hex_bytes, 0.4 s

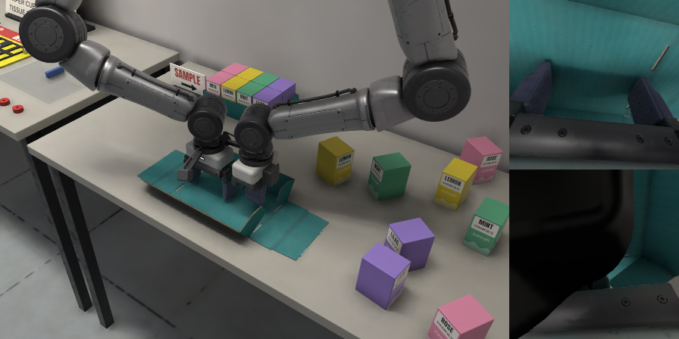R 8 675 773, 0 100 0, 59 0 81, 0. L -91 693 838, 0 100 0, -81 0 59, 94. Base. Camera 715, 1 62 79, 100 -1 0

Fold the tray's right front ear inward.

80F7CA8468008008007ED5D2A025778008008006D9800800800
